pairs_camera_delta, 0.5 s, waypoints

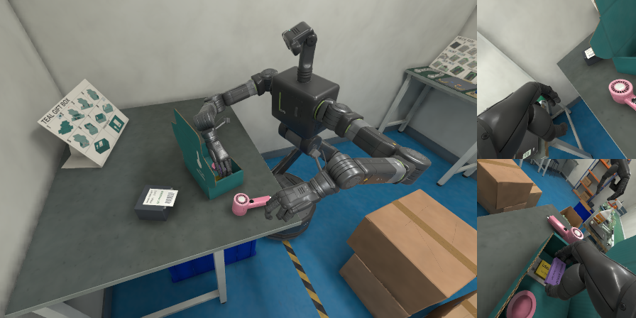R -69 37 981, -2 73 68, 61 55 -57, 62, tips 14 14 124, 21 94 128, 4 88 125, -13 88 121, -28 90 109. L 121 164 658, -27 75 61, 93 4 36, 44, tips 15 -17 124, 23 -76 125, 7 -77 125, -10 -40 66, -21 -40 59. Base. Camera 1569, 2 -73 -68

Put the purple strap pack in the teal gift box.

R: position x=+1 y=+22 z=+19 rotation rx=-0.1 ry=+0.0 rz=+0.1 grip=-15 thumb thumb_x=+1 thumb_y=+12 thumb_z=-1 index index_x=+0 index_y=+0 index_z=+0 middle middle_x=+1 middle_y=-11 middle_z=-1 ring ring_x=+0 ring_y=-1 ring_z=+0 little little_x=+0 little_y=+1 little_z=+0 | L: position x=+0 y=+1 z=+0 thumb thumb_x=+0 thumb_y=+0 thumb_z=+0 index index_x=+0 index_y=+0 index_z=+0 middle middle_x=+0 middle_y=+0 middle_z=+0 ring ring_x=+0 ring_y=+0 ring_z=-1 little little_x=+0 little_y=+0 little_z=+0 | base forward=+0 left=+0 turn_left=+0.0
